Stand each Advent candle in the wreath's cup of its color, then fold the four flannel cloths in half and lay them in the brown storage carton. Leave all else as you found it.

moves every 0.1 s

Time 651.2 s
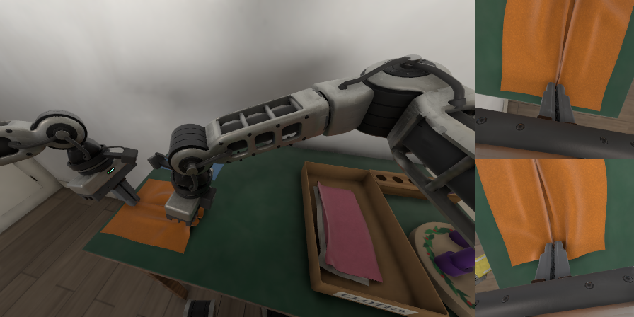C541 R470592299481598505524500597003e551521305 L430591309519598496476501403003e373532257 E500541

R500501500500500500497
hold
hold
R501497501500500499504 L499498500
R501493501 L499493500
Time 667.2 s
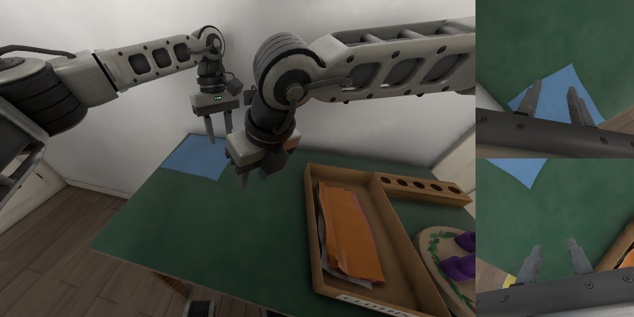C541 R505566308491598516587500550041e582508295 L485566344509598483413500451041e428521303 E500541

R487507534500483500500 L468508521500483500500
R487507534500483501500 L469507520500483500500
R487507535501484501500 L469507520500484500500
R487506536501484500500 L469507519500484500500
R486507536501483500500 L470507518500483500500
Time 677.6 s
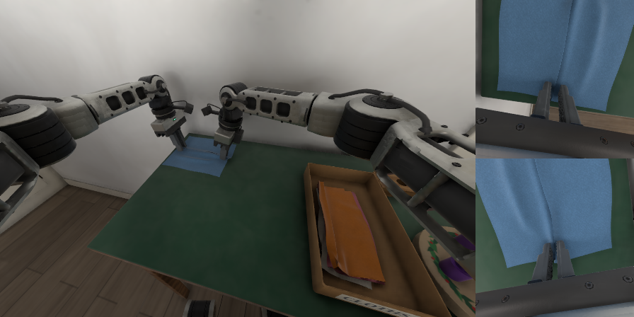C541 R486592355481598505529500596003e550533306 L446592368518598494471500404013e417535301 E500541

R500502500500500499505
hold
L499501501500500500497
hold
L500501500500500500506
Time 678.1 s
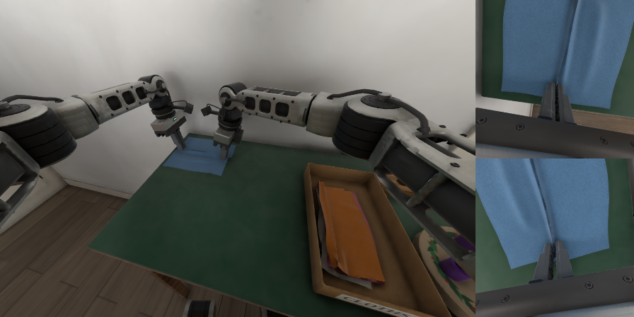C541 R486592355482598505529500596006e550533306 L446592368518598494471500404002e417535301 E500541

hold
hold
hold
R500501500500500500497 L500501500500500500495
hold
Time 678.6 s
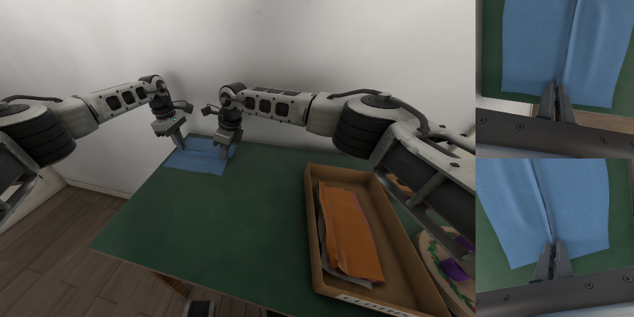C541 R486592355482598505529500596003e550533306 L446592368518598494471500404002e417535301 E500541

hold
hold
R500501500500500500497
hold
hold
R500496500500500500504 L500496501
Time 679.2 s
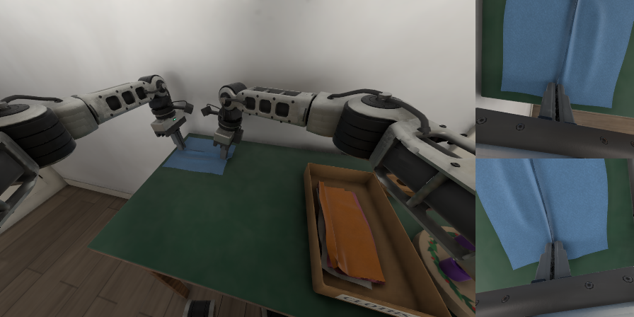C541 R486592355482598505529500596003e550533306 L446592368518598494471500404002e417535301 E500541

R500490500 L499490501
R500482501 L500481500
R500476501 L499476500
R501472500 L499472500
R501470498 L500470499
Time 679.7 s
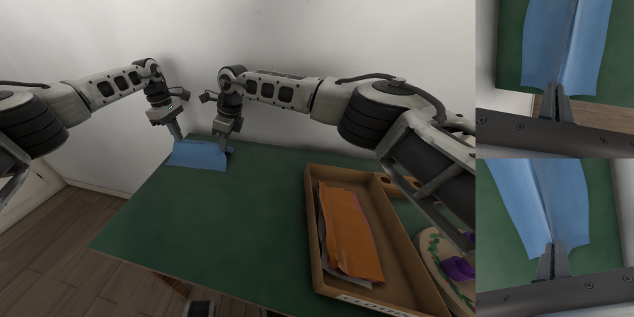C541 R486581355482598506529500596003e550528305 L446580368519598494471500404002e417530301 E500541

R501469496 L500468497
R500469494 L499469494
R500470492500501500500 L499471492
R500472488 L500473490500501501500
R500479482500502500500 L501479485500503501500
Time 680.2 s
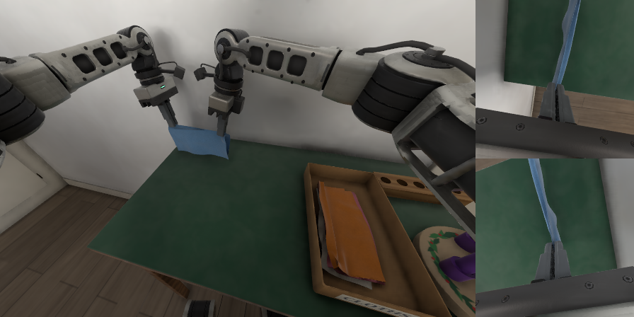C541 R486565351482598506531500595003e553520304 L446565363518598494470500405002e414523299 E500541

R500486475499504500500e515486497 L501486479500504500500e481491490
R499493471499505500500 L502492477500505500500
R499496469500506500500 L503496476500505500500
R500498469500506500500 L503499477499506500500
R499498469499505500500 L503499476499506499500
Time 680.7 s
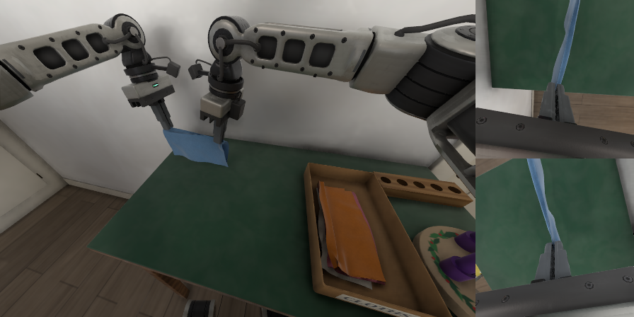C541 R485561335482598508540500592003e561514303 L448561351517598493461500408002e404520294 E500541

R499498469499505500500 L503498476500506499500
R499498469500506500500 L502498476500506500500
R499498469500506500500 L503498477500506500500
R499498469499506500500 L503498477499506500500
R499497469499505500500 L503498476499506500500
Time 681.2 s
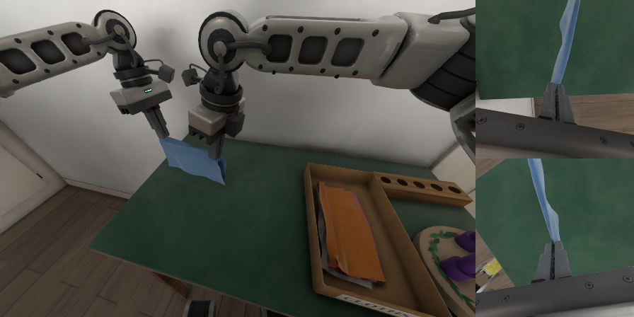C541 R485560318483598509550500587003e565510301 L449560338516598491451500413002e396520288 E500541

R500498470500505500500 L503498477500506500500
R500499473500505500500 L502498480500505500500
R500498477500504500500 L502498483500504500500
R499498483499503499500 L501498487500503500500
R500499489499502499500 L500499492
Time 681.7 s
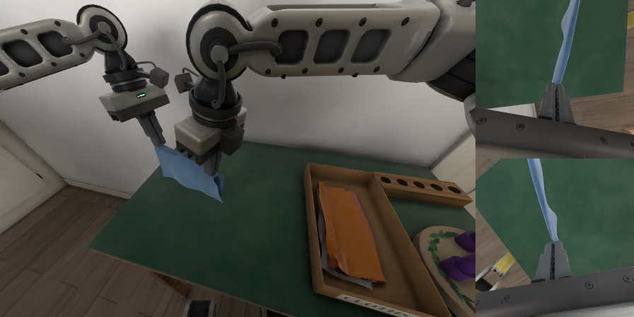C541 R484559306484598511556500583003e566507300 L450559329516598490445501417002e392521285 E500541

R500500494 L500500496499501500500
hold
hold
hold
hold
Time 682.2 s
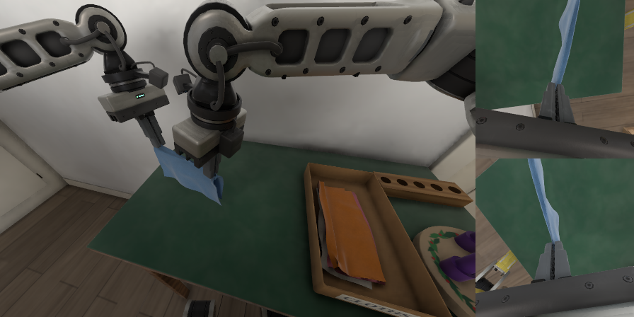C541 R484559305484598511556500583003e565506300 L450559328516598489444500417002e392521284 E500541

hold
hold
hold
B500500495
B500500483
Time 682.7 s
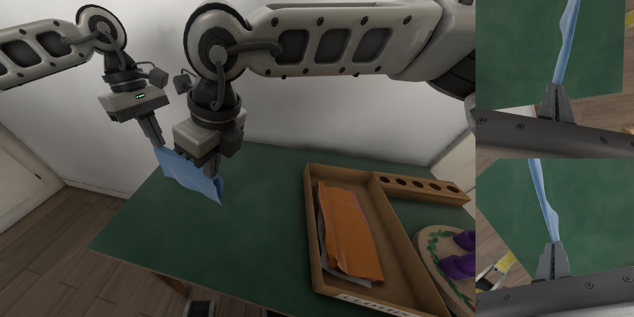C541 R484559305484598511556500583003e565506300 L450559328516598489444500417002e391521284 E500541

B500500468
R501500500500501500500 L501500501 B500500454
B500500443
R502500500 B500500434
L500500500 B500500429
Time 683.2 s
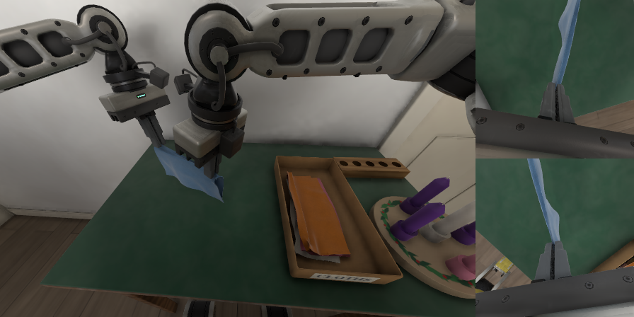C541 R485559305484598511557500582003e563506301 L451559328516598489444500417002e390521282 E500541

B500500427
B500500429
B500500434
B500500443
B500500454
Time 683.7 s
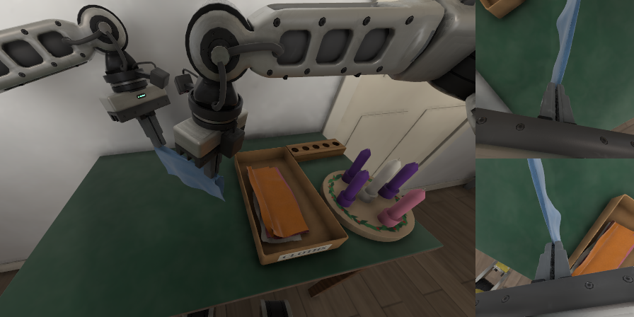C541 R485559305484598511557500582003e564506301 L451559328516598489444500417002e391521283 E500541

B500500467
R499500500 B500500482
L498500500
hold
hold
